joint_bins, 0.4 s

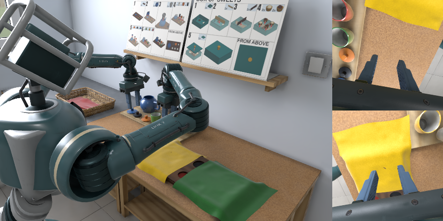R joints 101 15 -87 73 -79 95 -31, 522 -34 164, 1 8 -100, 100 -1 1, 40. L joints 117 37 -111 84 -65 85 -47, 518 189 163, 0 -9 -100, -100 -1 0, 40. Torso joints 265. Base. Camera -211 -704 631, 67 63 -40, 69 -73 1

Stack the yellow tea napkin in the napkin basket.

128 128 128 128 128 128 128 94 128 128 128 128 128 128 128 93 128 128 89 128
